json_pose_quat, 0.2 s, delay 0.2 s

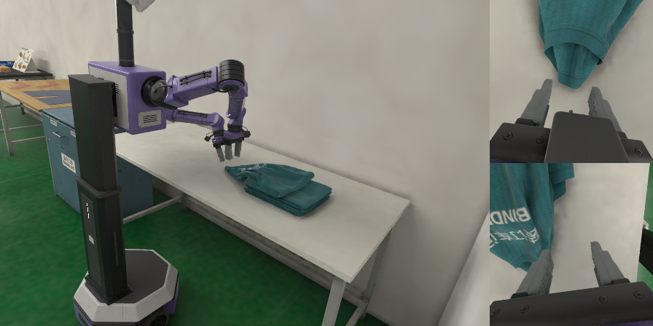R 371 -344 158, 1 0 -100, -100 -4 -1, 56. L 501 -185 60, -1 -47 -88, -100 -3 3, 56. Base. Camera -669 -1258 696, 72 58 -38, 65 -75 9
{"right": {"position": [0.371, -0.344, 0.158], "rotation": [0.001, -0.720, 0.694, -0.003], "gripper": 0.056}, "left": {"position": [0.501, -0.185, 0.060], "rotation": [0.179, 0.701, -0.671, 0.162], "gripper": 0.056}, "base": [0.000, 0.000, 0.000]}

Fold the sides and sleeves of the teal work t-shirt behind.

{"left": {"position": [0.501, -0.188, 0.051], "rotation": [0.179, 0.701, -0.671, 0.163]}}
